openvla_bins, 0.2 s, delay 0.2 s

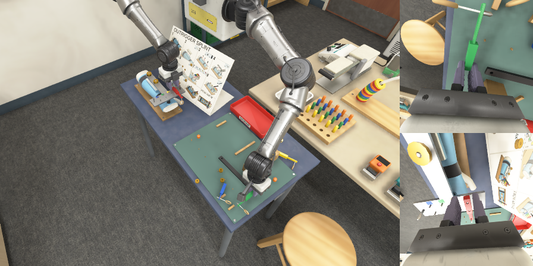R -131 -232 1139, 1 60 80, 81 -47 34, 26. L 216 225 940, 10 68 73, -63 -52 57, 11. Base. Camera 927, -1 -60 -80

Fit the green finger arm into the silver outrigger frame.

126 126 118 133 146 137 72 108 99 136 141 113 128 0 128 128 128
